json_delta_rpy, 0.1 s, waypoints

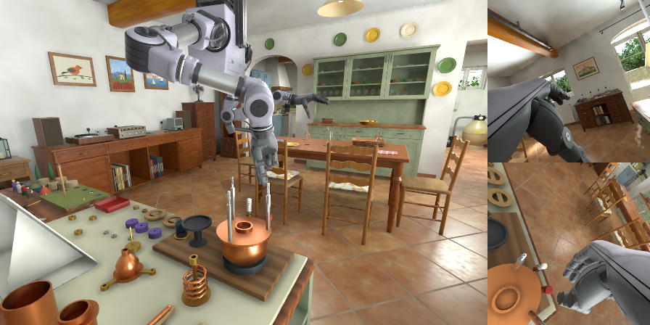R 298 -466 249, 20 -22 -96, -23 94 -26, 26, tips 15 26 125, 22 67 125, 5 67 126, -11 40 66, -27 38 59. L 457 248 426, 66 -26 -71, -75 -13 -65, 96, tips 15 12 123, 26 -105 124, 5 -106 125, -16 -106 122, -40 -102 103. Base. Camera 426 -1110 467, -27 93 -25, 96 27 -1

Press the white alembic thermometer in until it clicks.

{"right": {"position": {"x": -22.0, "y": 4.2, "z": 0.0}, "rotation": {"roll": 7.7, "pitch": 8.0, "yaw": 9.6}, "grip": 0.26, "thumb": {"thumb_x": 0.1, "thumb_y": -0.1, "thumb_z": 0.0}, "index": {"index_x": 0.2, "index_y": 0.2, "index_z": 0.5}, "middle": {"middle_x": 0.0, "middle_y": -1.1, "middle_z": -0.7}, "ring": {"ring_x": 0.0, "ring_y": 0.0, "ring_z": 0.1}, "little": {"little_x": -0.2, "little_y": -0.1, "little_z": 0.1}}, "left": {"position": {"x": 0.0, "y": 0.0, "z": -0.3}, "rotation": {"roll": 0.2, "pitch": -0.2, "yaw": -0.2}}, "base": {"forward": -0.4, "left": -0.2, "turn_left": 0.0}}
